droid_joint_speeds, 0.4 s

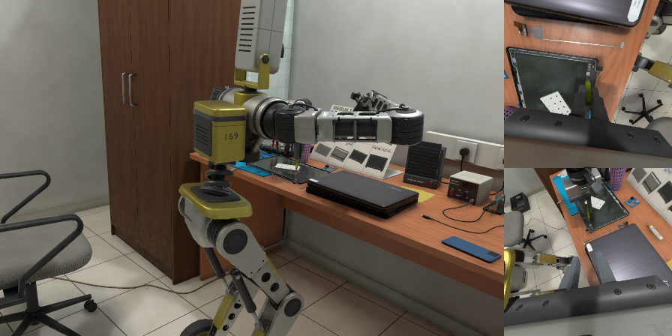R joints 98 54 -90 118 -60 54 -32, 379 -55 997, 0 71 -71, 100 0 0, 30. L joints 70 51 -71 115 -100 100 159, 395 206 860, -1 3 -100, -99 -14 0, 10. Torso joints 341. Base. Camera -632 -1185 1320, 48 83 -29, 87 -49 4

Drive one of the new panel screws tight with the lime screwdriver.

[0.00, 0.00, 0.00, 0.00, 0.00, 0.00, 0.00, 0.73, 0.05, 0.03, -0.07, 0.04, 0.02, -0.05, -2.20, 1.00, 0.000, 0.000, 0.000, 0.000]
